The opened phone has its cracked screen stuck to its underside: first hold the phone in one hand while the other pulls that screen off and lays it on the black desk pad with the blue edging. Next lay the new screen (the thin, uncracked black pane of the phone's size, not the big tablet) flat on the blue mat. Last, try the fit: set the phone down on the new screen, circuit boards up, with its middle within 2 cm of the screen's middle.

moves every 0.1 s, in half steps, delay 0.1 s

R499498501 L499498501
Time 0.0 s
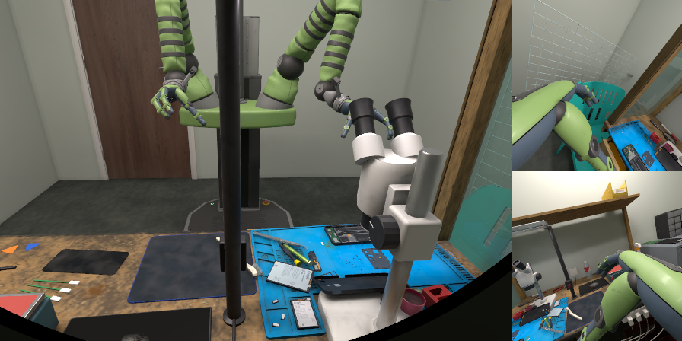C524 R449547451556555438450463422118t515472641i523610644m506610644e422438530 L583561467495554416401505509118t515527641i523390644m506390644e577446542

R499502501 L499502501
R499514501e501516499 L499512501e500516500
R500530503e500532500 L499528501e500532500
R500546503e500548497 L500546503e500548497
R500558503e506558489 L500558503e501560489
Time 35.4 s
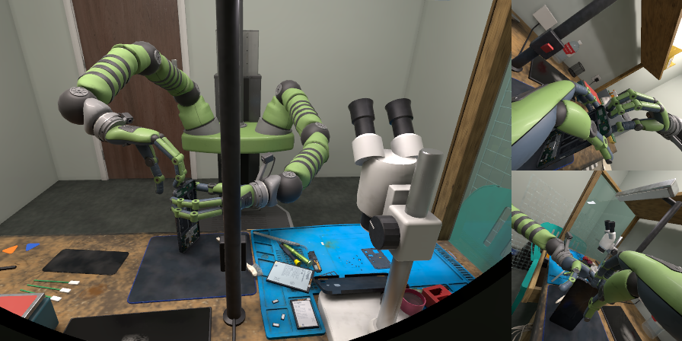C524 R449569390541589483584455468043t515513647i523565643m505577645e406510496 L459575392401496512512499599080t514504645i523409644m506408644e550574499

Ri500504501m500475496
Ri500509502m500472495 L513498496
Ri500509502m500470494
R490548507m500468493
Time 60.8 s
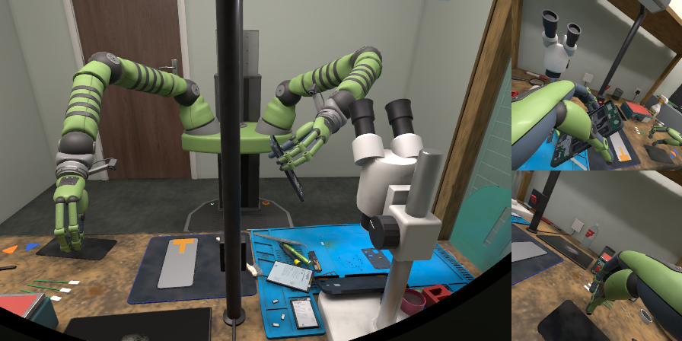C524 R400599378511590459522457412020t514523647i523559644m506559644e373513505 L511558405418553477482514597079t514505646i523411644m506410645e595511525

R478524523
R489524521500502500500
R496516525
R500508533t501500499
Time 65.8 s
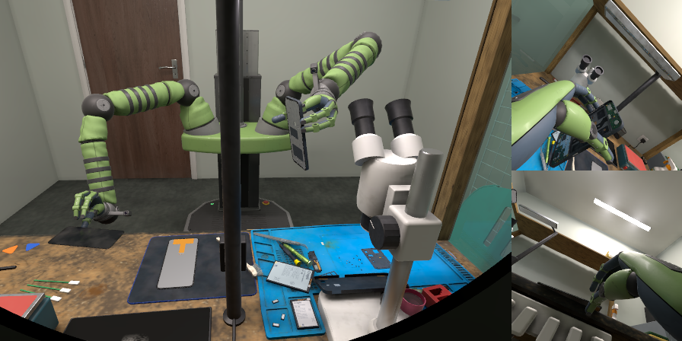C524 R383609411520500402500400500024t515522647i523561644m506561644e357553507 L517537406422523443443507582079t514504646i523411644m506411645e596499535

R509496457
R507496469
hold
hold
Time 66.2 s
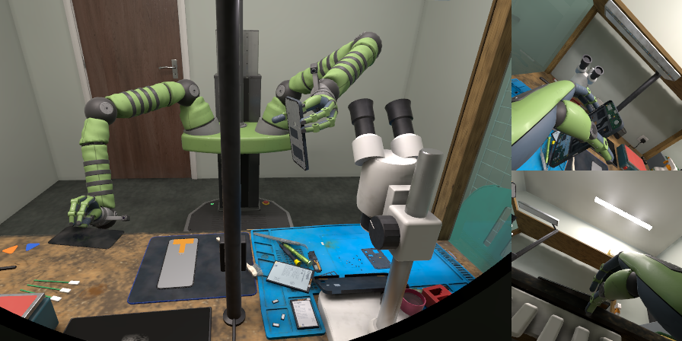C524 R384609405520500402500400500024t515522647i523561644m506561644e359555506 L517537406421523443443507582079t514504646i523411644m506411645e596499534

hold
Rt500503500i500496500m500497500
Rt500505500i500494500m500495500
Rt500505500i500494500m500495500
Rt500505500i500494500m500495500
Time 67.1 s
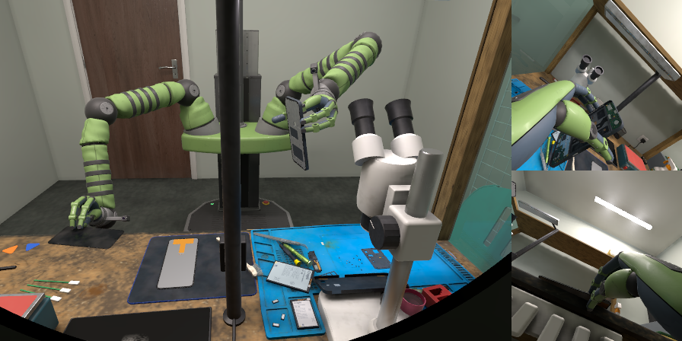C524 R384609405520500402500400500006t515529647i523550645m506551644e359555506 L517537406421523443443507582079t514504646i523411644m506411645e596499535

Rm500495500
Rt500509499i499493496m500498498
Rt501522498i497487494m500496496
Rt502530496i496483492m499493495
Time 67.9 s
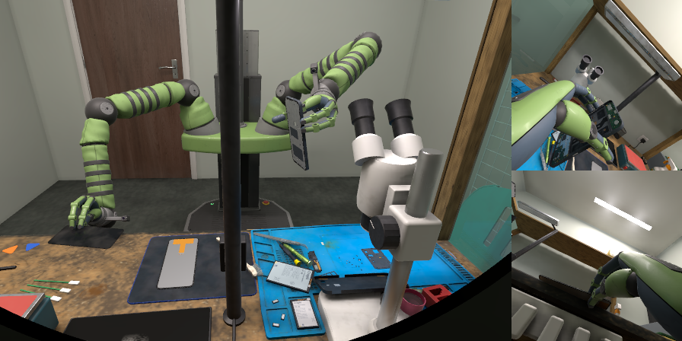C524 R384609405520499402500400501000t515535647i524548644m506549644e360555506 L517537406421523443443507582079t514504646i523411644m506411645e596499534

hold
R501500501
R501498501
R501484501
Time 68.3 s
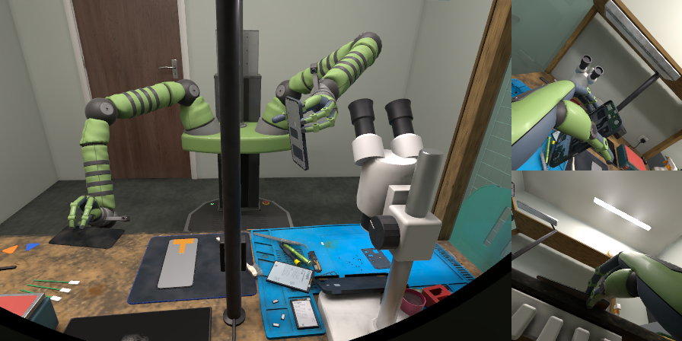C524 R384609405520499402499400501000t517533647i528547644m506547643e360555506 L517537406421523443443507582079t514504646i523411644m506411645e596499534

R501468501t500526495m500492496
R507454502
R514448501
R526440499i490482490m500495497
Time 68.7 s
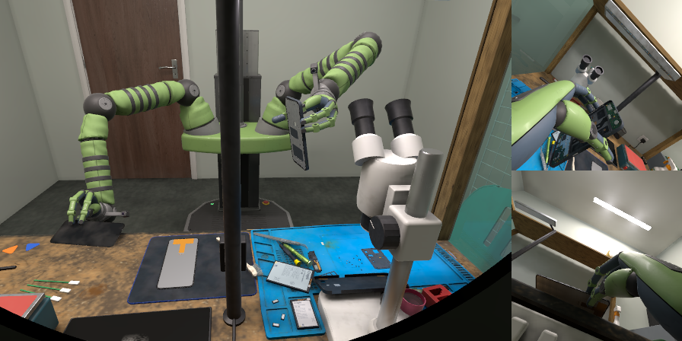C524 R385602405520499402500400501000t517533646i528545644m506546643e359549506 L517537406422523443443507582079t514504646i523411644m506411645e596499535

R537436496
R544438495
R541446495
R526464499t503526497i491486492m499490495
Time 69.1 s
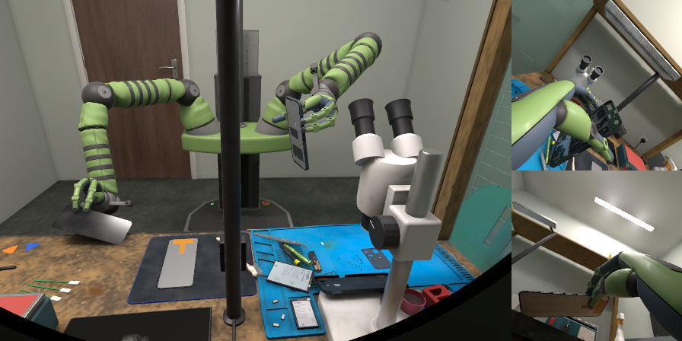C524 R391592404520500402500400500000t514533646i527542642m507550644e360540505 L517537406421523443443507582079t514504646i523411644m506411645e596499534

hold
hold
Rt508525497i498485492
R501498501
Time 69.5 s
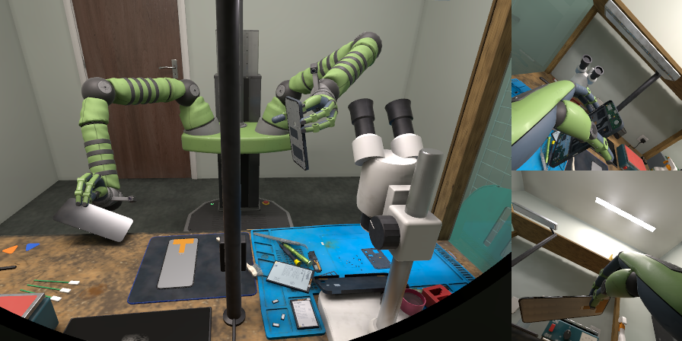C524 R393590403520500402500400500000t511534646i520544643m507549644e361538505 L517537406421523443443507582079t514504646i523411644m506411645e596499534

R504498502500500497500
R524496503503502492500
R548492503508504485500
R579488504513506475500
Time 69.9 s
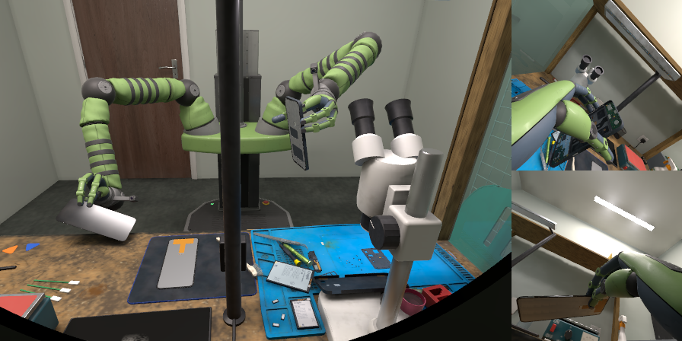C524 R396590403519501402496400498000t514533646i526543643m507549645e361538505 L517537406422523443443507582079t514504646i523411644m506411645e596499535

R600486504516508467500
R616484506519510461500t508526497i493486492m498489494
R623484505519510459500
R627484507518508463500
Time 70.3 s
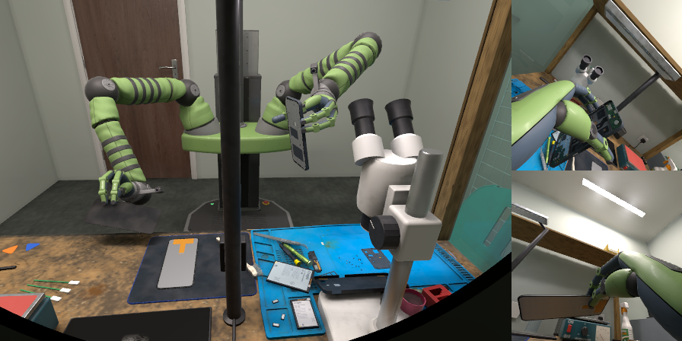C524 R412589403515507401477403490000t514533646i524544643m506549644e365537503 L517537406421523443443507582079t514504646i523411644m506411645e596499535

R631488509514506468500
R633492510511502479500
R634496512506500486500e565528468
R633498510505498493500e571532468
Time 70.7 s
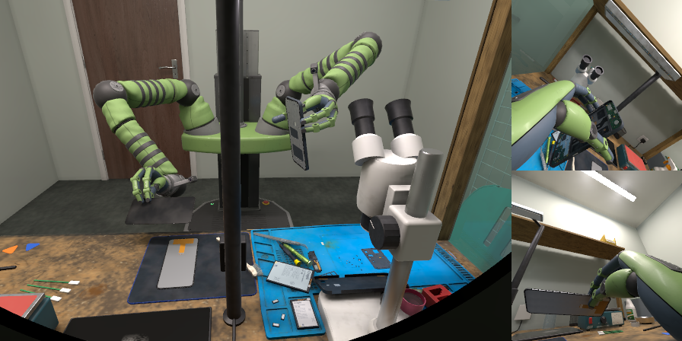C524 R437587405514513402460410483000t514533647i523544643m505548644e377541496 L517537406421523443443507582079t514504646i523411644m506411645e596499534

R633500510502496496500
R633500510500494500500
R632502513500494500500
R631500511500494500500
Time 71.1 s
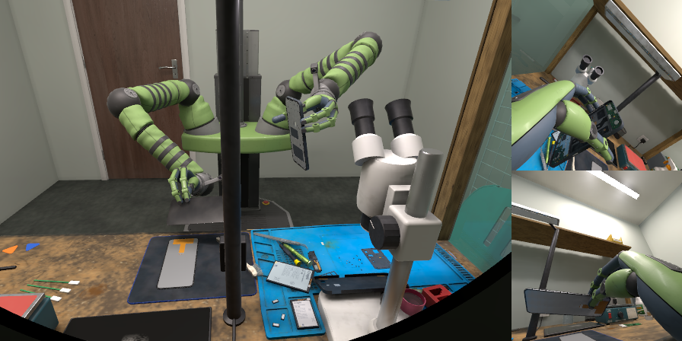C524 R458588406516513402459411481000t514533647i523544643m505548644e387545492 L517537406422523443443507582079t514504646i523411644m506411645e596499534

R631502511500494500500
R633502510500494500500
R634502512500494500500t509526496
R632500513500494500500e595530495
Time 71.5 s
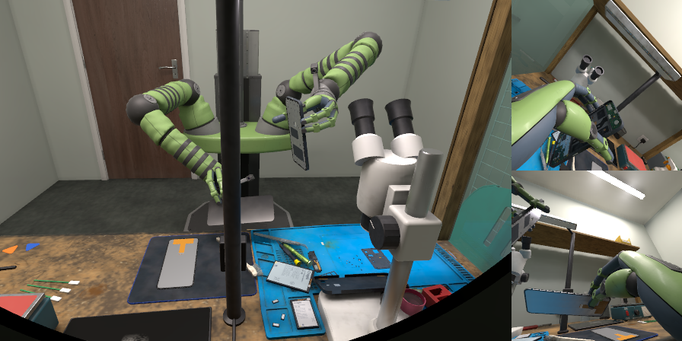C524 R481589407520513403460411480000t514533647i523544643m505548644e404549488 L517537406422523443443507582079t514504646i523411644m506411645e596499534

R631500511500492500500
R631502511
R630502510499494499500
R627506510499494499500
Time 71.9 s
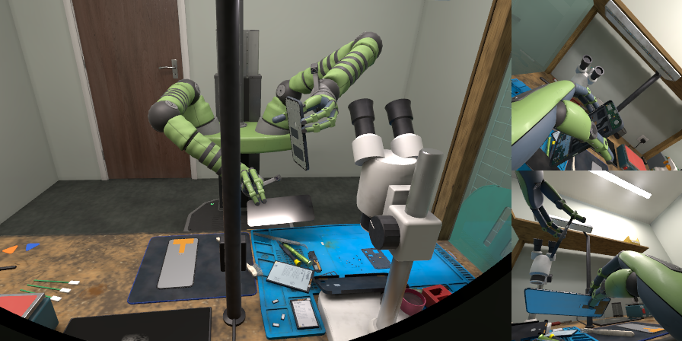C524 R507589408523513404460411478000t514533646i523544643m505548644e426555488 L517537406421523443443507582079t514504646i523411644m506411645e596499534

R624508507
R617512505500496500500
R612512502
R605516500
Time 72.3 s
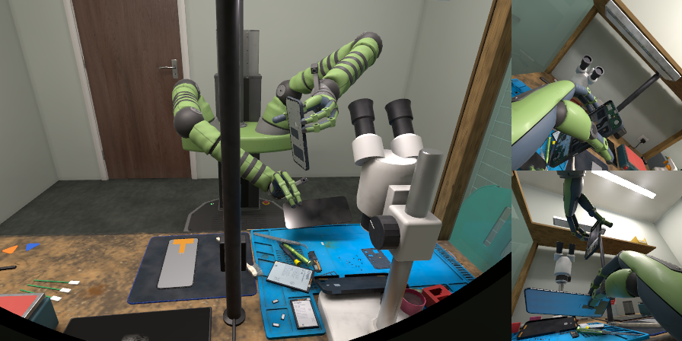C524 R529591408526513404461411477000t514533646i523544643m505548644e445561492 L518537406421523443443507582079t514504646i523411644m506411645e596499534

R603518499
R591516499
R572512500
R541506501
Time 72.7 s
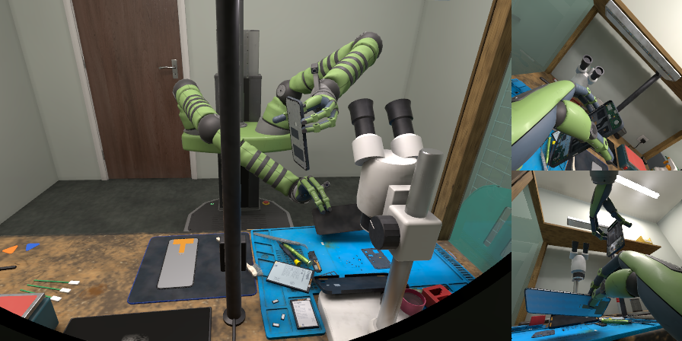C524 R544594408526513404461411477000t514533646i523544643m505548644e459567498 L518537406421523443443507582079t514504646i523411644m506411645e596499534

hold
hold
R499498501t510526496m500489493
hold
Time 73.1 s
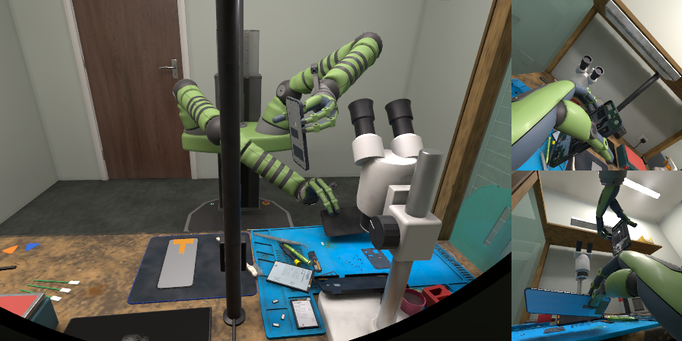C524 R548595408526513404461411477000t514533646i523544643m506548644e465569502 L517537406421523443443507582079t514504646i523411644m506411645e596499534

R499498501
R499502501500496506500
R499508499498492513500e484504491
R496514496498490518500
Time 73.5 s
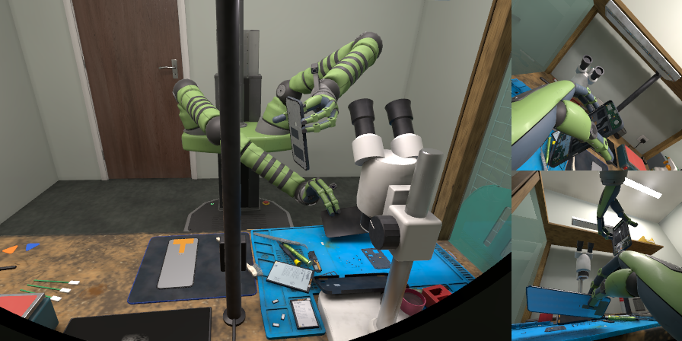C524 R548596408527514405464410477000t515533646i523545643m506548643e464569501 L518537406421523443443507582079t514504646i523411644m506411645e596499534

R497518494498490518500
R499520496499492514500
R499520499500494508500
R499512501
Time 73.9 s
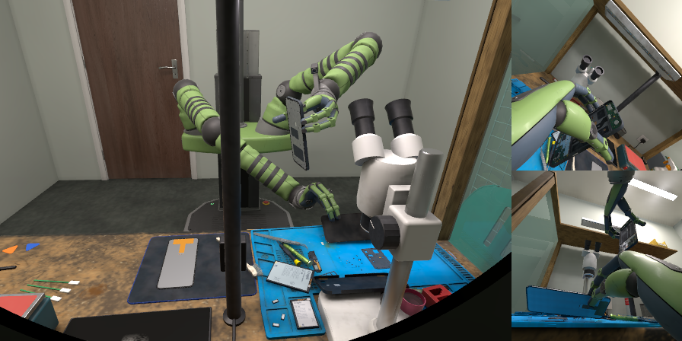C524 R548599407530516406473407476000t515533646i523545643m506548643e461570500 L518537406421523443443507582079t514504646i523411644m506411645e596499535

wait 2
R499500501
hold
Rt507520498i497488494m499492496
Rt502507500i499496498m500497499
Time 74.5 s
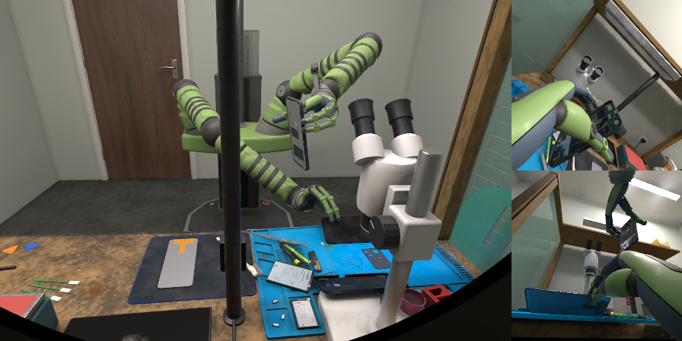C524 R548601407531516406474406476000t515533646i523545643m506548644e461570500 L518537406421523443443507582079t514504646i523411644m506411645e596499534

Rt500499500i500501500m500501500
Rt500499500
Rt500498500i499501499m500501499
Rt501498500i500502499m500502499
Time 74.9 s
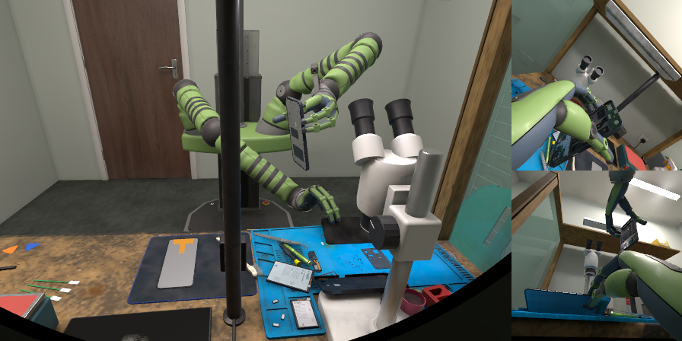C524 R548601407531516406474406476002t514531646i523547644m506550644e461571500 L517537406421523443443507582079t514504646i523411644m506411645e596499534

Rt501494501i500507500m500505500
Rt501490501i500512501m500508500
Rt500492500i500509500
Rt500497500i500505500m500503500
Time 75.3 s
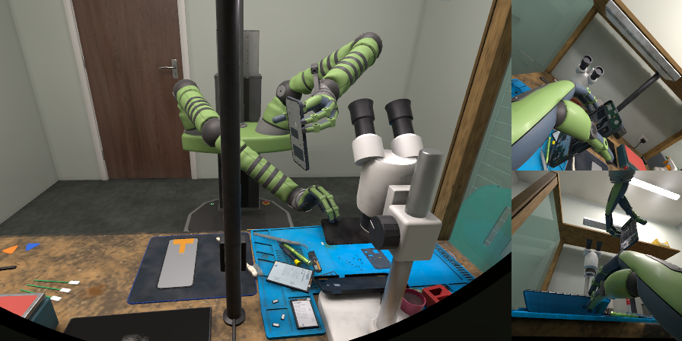C524 R548601407531516406474407476018t515523647i523556644m506557644e461571500 L517537406421523443443507582079t514504646i523411644m506411645e596499534

hold
hold
hold
R497498508
R496498514
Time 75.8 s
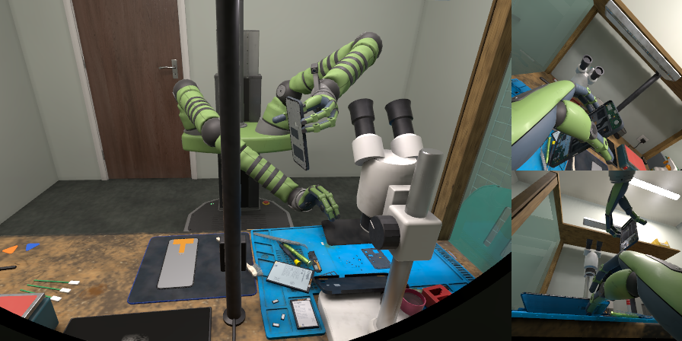C524 R548601407531516406474407476021t515522647i523558644m506558644e461570500 L518537406421523443443507582079t514504646i523411644m506411645e596499534

R496498520
R496498522
R494498524
R494496524
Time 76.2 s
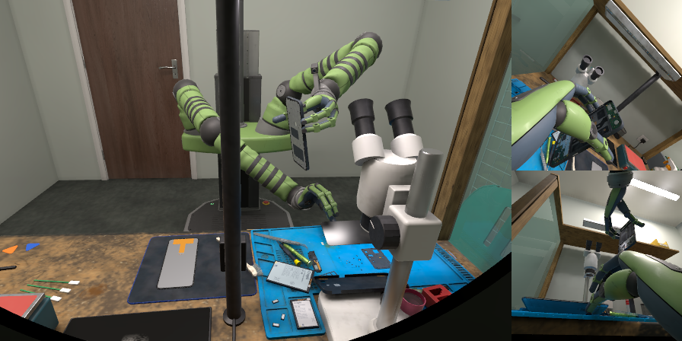C524 R548601410531516406474407476021t515522647i523558644m506558644e460570499 L518537406421523443443507582079t514504646i523411644m506411645e596499535

R494496524
R496496525
R493494528t500501500
R491492529t500501500
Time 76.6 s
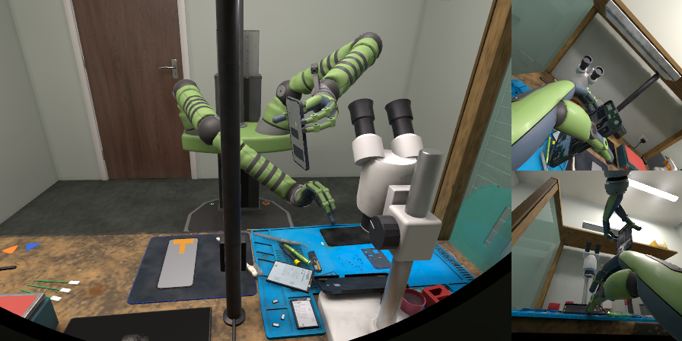C524 R548601414531516406474407476021t515523647i523558644m506558644e459568498 L518537406421523443443507582079t514504646i523411644m506411645e596499535

R487488533
R485486535
R489488526
hold
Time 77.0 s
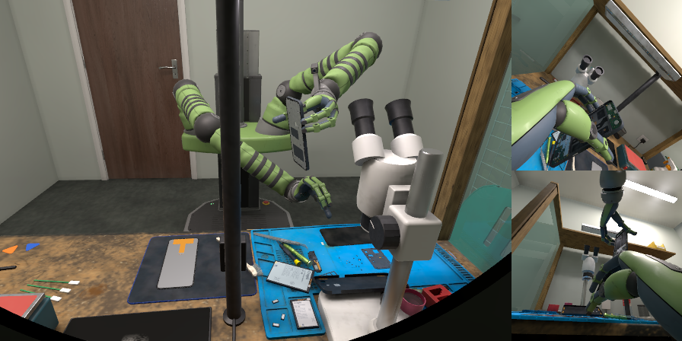C524 R546599420531516406474407476020t515523647i523558644m506558644e455565496 L518537406421523443443507582079t514504646i523411644m506411645e596499534

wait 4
R497498503
R496498501
hold
hold
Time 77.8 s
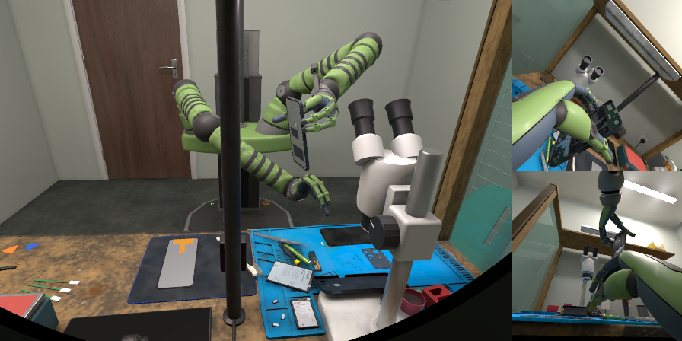C524 R545599420531516406474407476020t515523647i523558644m506558644e455564496 L518537406421523443443507582079t514504646i523411644m506411645e596499534

hold
R475490511503500503500 L507506502503502492500
R449480521508498506500 L515516502505502482500
R415468534514498512500e402436459 L527528503507504469500
R394462541518498517500t500497500i500503500m500504500 L534536505509504462500
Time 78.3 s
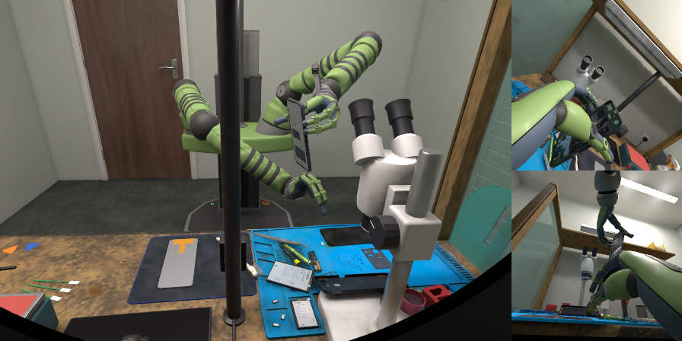C524 R542598422531518407476407474020t515523647i523558644m506558644e451562494 L519539406422527444443508582079t514504646i523411644m506411645e595497535

R380458543520498520500t500495500i500505500m500505500 L537542505512506457500
R375458540523496520500 L539544505512506454500
R372458534526496520500 L539544505512506454500
R370458528529496520500e361398504 L541546504512506454500
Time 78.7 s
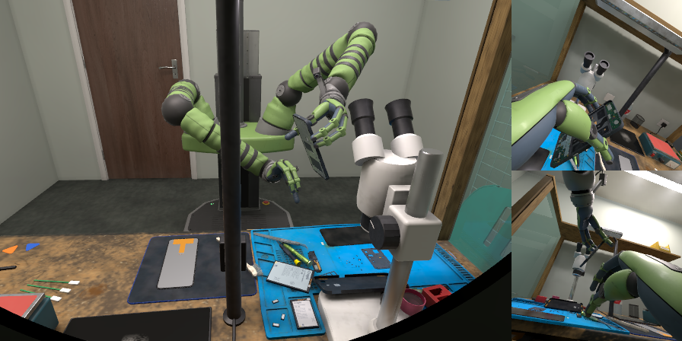C524 R523592429530532410486408463029t515519647i523563644m506563644e429546488 L525547407429548448449516585079t514504646i523411644m506411645e590490537

R370458523530496521500e359398516 L541546504512506454500
R369460518530496521500 L539546505512506454500
R370458517530496521500 L538546503511506455500
R369460516530496521500 L538546503511506455500
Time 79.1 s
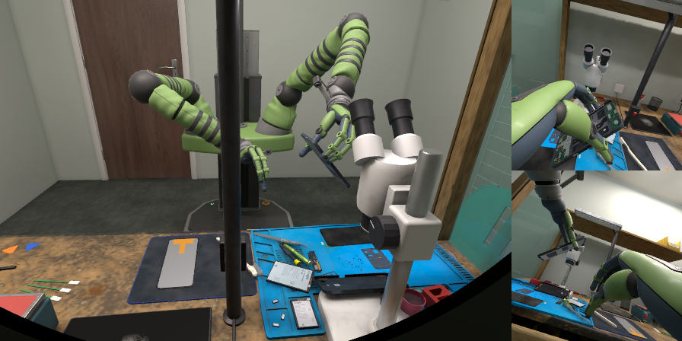C524 R498586434527553419499416445030t515518647i523563644m506563644e399523492 L534558407446572456459524588079t514504646i523411644m506411645e578482536

R370460514531496523500e381380577 L538550503512506454500
R370460514533496522500e389380592 L535554503511504452500
R370462514533496522500e402380604 L534562502511504452500
R376462515530496521500e422384610 L530570500511506455500
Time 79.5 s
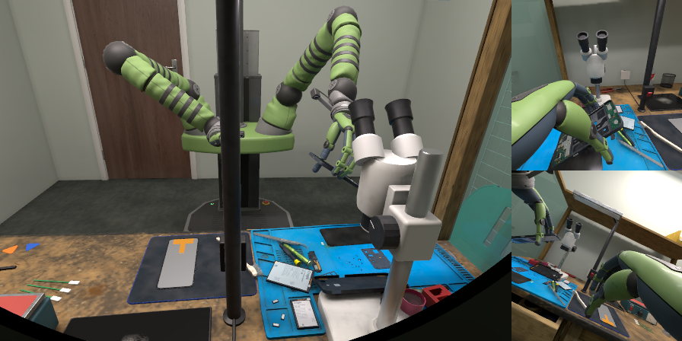C524 R475580437521570432511429431030t515518647i523563644m506563644e380502507 L542569408466586463469528591079t514504646i523411644m506411645e566478532

R396468513526498517500 L528578499511506455500
R420476510520498514500 L524586497512506457500
R454484506 L523588496511504455500
L522588494511504458500
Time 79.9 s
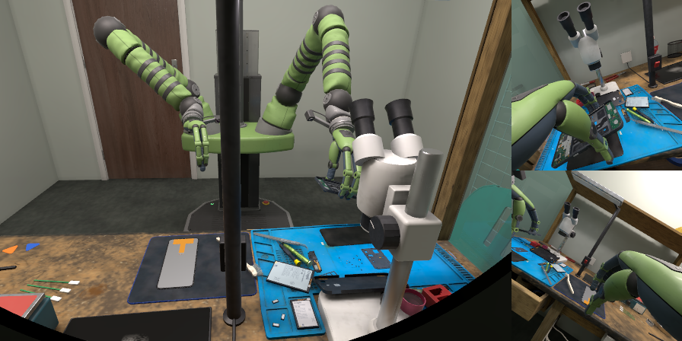C524 R457576440514581443519441421030t515518647i523563644m506563644e372488522 L548583407489595470480528594079t514504646i523411644m506411645e552481524

L519576497508504464500
L514558498507504472500
L508532500504502483500
L504514502
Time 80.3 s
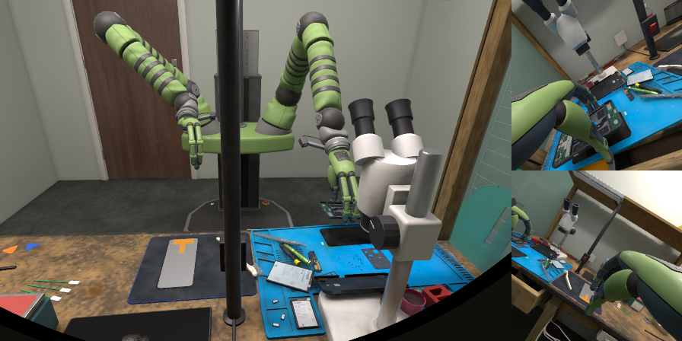C524 R456576440514582444519442421030t515518647i523563644m506563644e372487523 L552595407506596474488527596079t514504646i523411644m506411645e542486518

hold
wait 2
R499498501
hold
L499506501497500497500
